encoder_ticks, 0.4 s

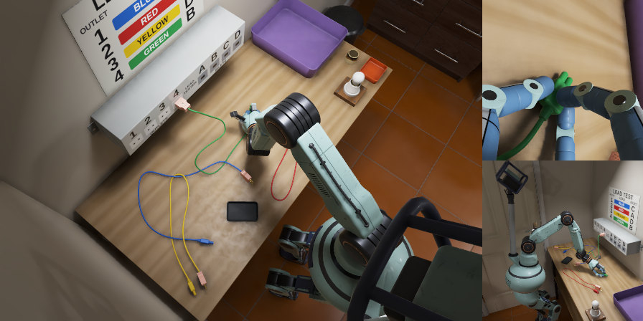R joints 30 46 115 42 -46 56, 408 -422 806, 30 -79 -53, -71 -56 42, 10, tips 0 -18 146, 2 2 140, -14 12 146. Torso joints 242. Base. Camera 267 280 1978, 9 -38 -92, -94 -33 4
2393,2573,3356,2528,1519,2683,10,0,-18,146,2,2,140,-14,12,146,242,0,0,2048

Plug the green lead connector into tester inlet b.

2429,2451,3426,2403,1570,2715,0,0,-5,140,1,1,139,-5,-5,138,242,0,0,2048
